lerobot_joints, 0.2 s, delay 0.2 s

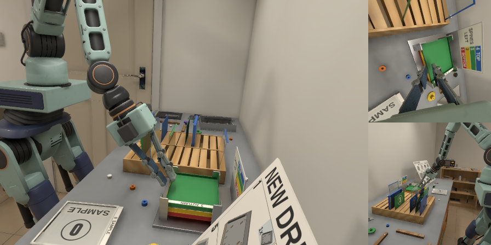R joints 35 43 -2 116 110 22 -53, 533 -255 882, 57 0 -82, 82 2 57, 17. Torso joints 410. Base. Camera 628 -742 1178, -11 95 -29, 99 14 7
{"j1.pos": 35.0, "j2.pos": 42.8, "j3.pos": -2.0, "j4.pos": 116.1, "j5.pos": 109.8, "j6.pos": 22.5, "j7.pos": -52.8, "grip.pos": 12, "t1.pos": 410.4, "forward.pos": 0.0, "left.pos": 0.0, "turn_left.pos": 0.0}

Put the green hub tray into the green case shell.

{"j1.pos": 33.4, "j2.pos": 43.6, "j3.pos": -2.7, "j4.pos": 114.4, "j5.pos": 117.3, "j6.pos": 27.0, "j7.pos": -58.3, "grip.pos": 12, "t1.pos": 410.4, "forward.pos": -0.1, "left.pos": -0.1, "turn_left.pos": 0.0}
